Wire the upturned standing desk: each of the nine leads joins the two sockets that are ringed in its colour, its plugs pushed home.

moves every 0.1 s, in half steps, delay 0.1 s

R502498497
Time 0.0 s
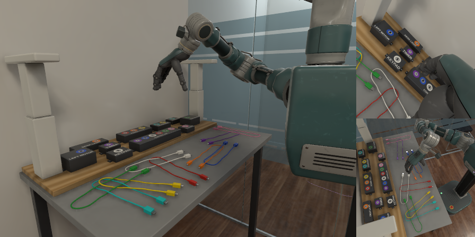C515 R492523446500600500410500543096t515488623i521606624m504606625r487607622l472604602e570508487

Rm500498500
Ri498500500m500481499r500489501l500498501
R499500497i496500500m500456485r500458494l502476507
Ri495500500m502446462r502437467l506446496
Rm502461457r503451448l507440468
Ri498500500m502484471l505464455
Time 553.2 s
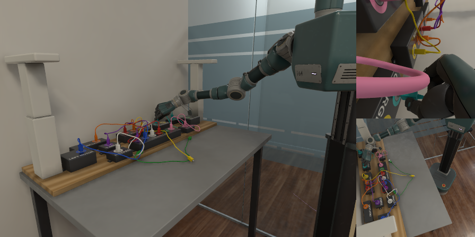C515 R464582576437569536441489420001t516536624i516560625m506545563r490543556l478542551e577534539

R500502500500490500500
R499502497500496500500
R505502493500510500500
R509504497500508500500t501508498i501491498
R511504498500498500500t503510497i502489497
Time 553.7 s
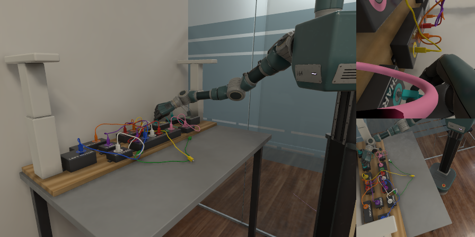C515 R464582576438568539438489422001t514536624i516560625m506545563r490543556l478542551e577535538

R505504496500494500500t503512496i502487496
Rt503513496i502485495
Rt504515495i503484494
Ri503483493
hold
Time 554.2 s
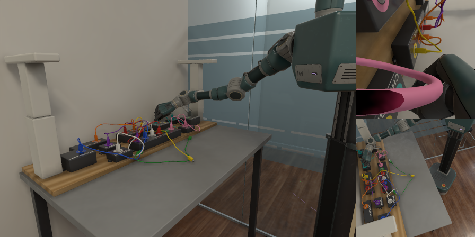C515 R464583576437568537440488421000t514537624i516560625m506545563r490543556l478542551e576535538

R506502499
R504500501
R503498499501496498500
R501500498501494498500
R501502498500502500500
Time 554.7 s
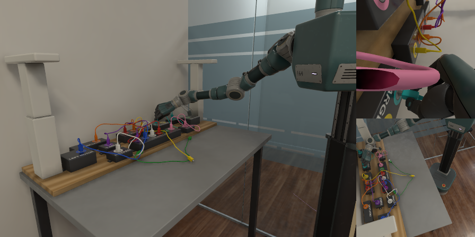C515 R464582576437568537442489420000t515537624i516559625m506545563r490543556l478542551e575534538

R502502497500510500500
R505504496500504500500
R508504496500494500500
R508506496
R508506496501502498500
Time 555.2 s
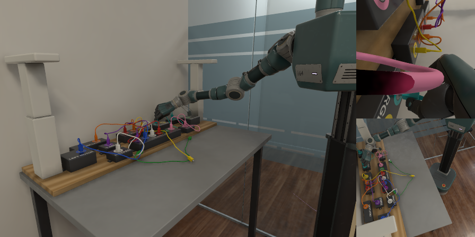C515 R464583576437568537441488420000t515537624i516559625m506545563r490543556l478542551e575534538

Rt505516494i503485494
hold
R505506496
hold
hold
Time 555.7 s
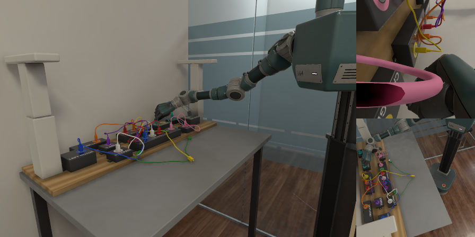C515 R464583576437568538440489421000t515537624i516560625m506545563r490543556l478542551e576535538

R505502496
R505498496
R504494498
R503490499
R501490498
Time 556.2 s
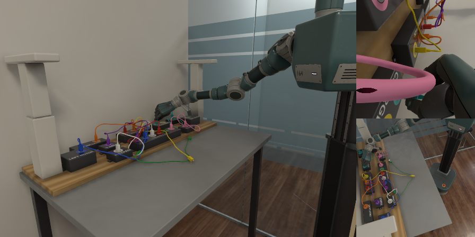C515 R464582576438569538440489421000t516537624i517560625m506545563r490543556l478542551e576535538

R501492498t502510497i501489497
Rt501505498i500493498
Rt500505498
hold
hold
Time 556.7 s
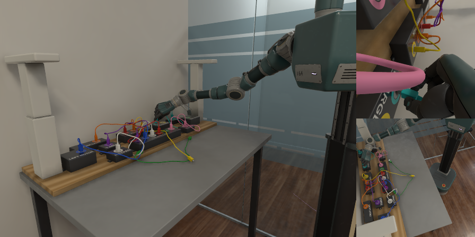C515 R464581577438569538440489421001t518536624i516560625m506545563r490543556l478542551e576534538

R499494497509490494500
R498494499516482487500
R497492501514486490500t499508498
R503496499505494496500t499507498
R505496496
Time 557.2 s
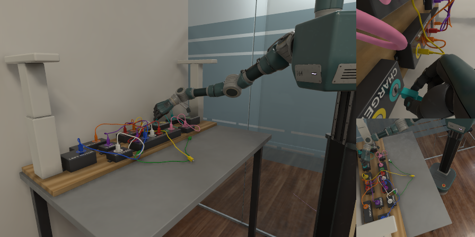C515 R463581577439569538446499416001t518536624i516560625m506545563r490543556l478542551e572530538

Rm500500501
hold
R505500496
R505502496
R505504496500496500500
R505502496500494500500
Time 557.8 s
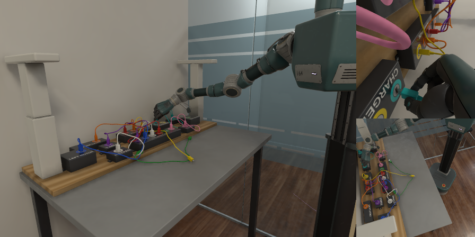C515 R463581577438569538447499415001t517536624i516560625m507545563r490543556l478542551e571530538

R505502496501502498500
R506502495501510498500
R508504496500504500500t499507498i501492498
R509504497500494500500t500509498i502490497
R508504496500494500500t500510497i502488496
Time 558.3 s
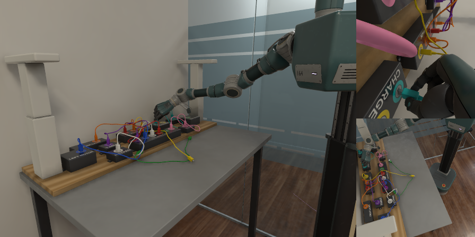C515 R463582577440570539446500416001t517536624i516560625m507545563r490543556l478542551e572531538

R508504496500502500500t501512496i503486495m500500499
Rt501513495i503484494
Rt502515494i503483493
hold
hold
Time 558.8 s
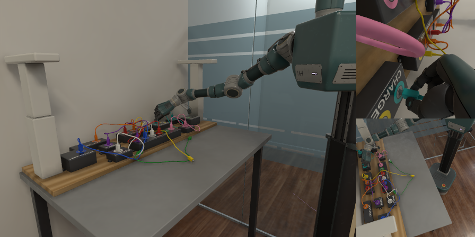C515 R464583576438569538447499415000t516537624i516560625m507545562r490543556l478542551e572531538

R506504499501508498500i502484494
R504504498501516498500
R505504496501518498500
R507504497503514499500e517504507
R507506500500502500500
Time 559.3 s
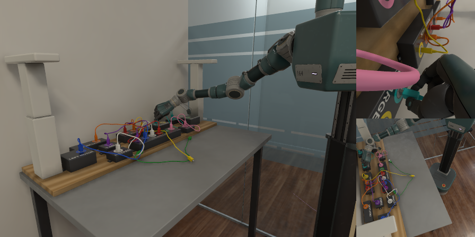C515 R464583576442569543440499420000t516537623i516560625m507545562r490543556l478542551e575533539

R507506500500490500500
R506506499500494500500
R506506499501504498500
hold
hold
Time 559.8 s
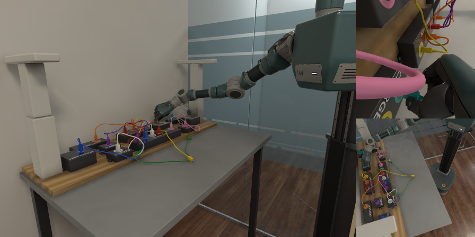C515 R464583576442569543440499420000t516537623i516560625m507545562r490543556l478542551e576533539

hold
R506508499t503523490i505474488m500500501
R508510498501498498500t505532484i507467482
R510512500499494497500i507466482
R509514501499492497500
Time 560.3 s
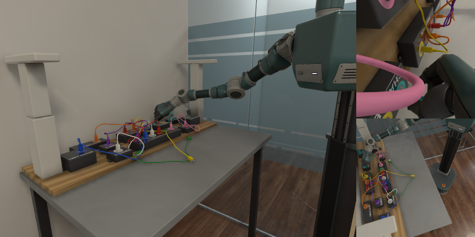C515 R464583576442569543440499420000t516538623i516559625m507545563r490543556l478542551e576533539

R507516500501502498500i507466481
R508516498501512498500
R510516500501506498500
R509514501499496497500
hold
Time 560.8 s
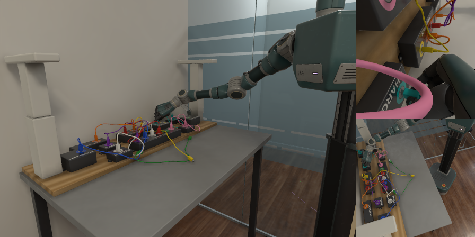C515 R464584576442568544439498421000t515538623i516560625m507545563r490543556l478542551e576534539

hold
hold
R510516500502496497500t506534482i508463479m500500499
R510518500502494497500t506534481i508463478
R507518500501502496500
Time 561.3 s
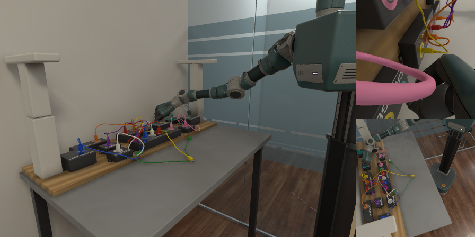C515 R464584576440568542441498419000t515539623i516560625m507545563r490543556l478542551e575533539

R506520502499510497500
R509522501501504496500
R512522501501494496500
Rt506535481i508463479
R509522501501500496500
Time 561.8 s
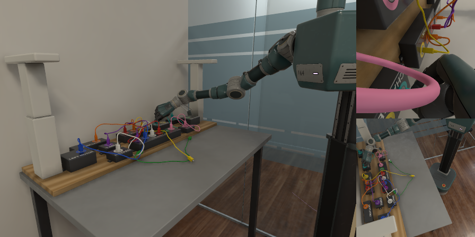C515 R464584576441568542441498419000t515539623i516560625m507545562r490543556l478542551e575533538

R507522500501504496500
hold
hold
hold
R510522502502496497500t507535480i508460477
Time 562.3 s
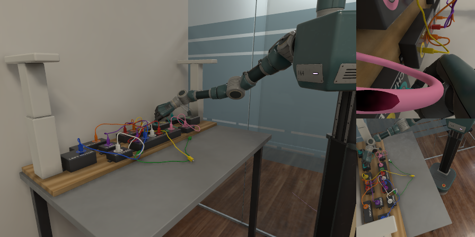C515 R464584576441569542440498420000t513541622i515562625m507545562r490543556l478542551e575533538

R512522504502494497500t508535479i509459476
R512524504501502496500t508534479
R509524504501510496500
R509524504502504494500
R510522502502496494500
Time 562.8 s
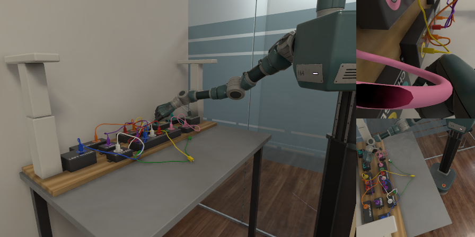C515 R465585576441568543439497420000t512544621i515565625m507545562r490543556l478542551e575534538

hold
R509522501502500497500
hold
hold
R509514501t508530483m500500501
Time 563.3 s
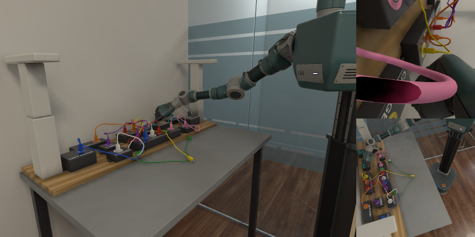C515 R465585577440568542441498420000t511545621i515565625m507545562r490543556l478542551e575534538

R507508500t507520490i507465484m500500502r500499501l500499501
R504504501t505500499i503484495m500499504r500499503l501498505
R503496499501502496500t503485503i500500499m500498508r500498508
R501484498495502489500t503484503i500503500m500499509r500498507l500499506
R498472496490502483500t502485503
